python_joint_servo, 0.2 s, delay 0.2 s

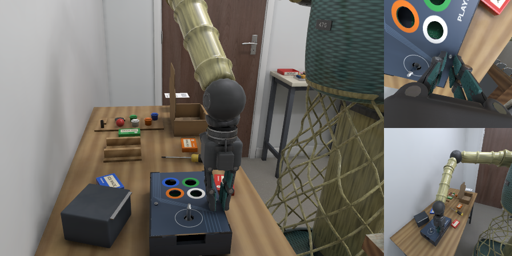R joints 97 -2 53 93 -85 -48 15, 623 228 83, 2 7 -100, -97 22 -1, 17. Torso joints 816. Base. Camera 894 747 495, -33 -86 -38, -94 35 3
arm.servo_j([1.694, -0.042, 0.917, 1.625, -1.490, -0.842, 0.264])
arm.gripper.move(0.017)
torso.move(0.816)
base.move(0.000, 0.000, 0.000)

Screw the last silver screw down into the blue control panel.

arm.servo_j([1.658, -0.016, 0.962, 1.625, -1.459, -0.900, -0.560])
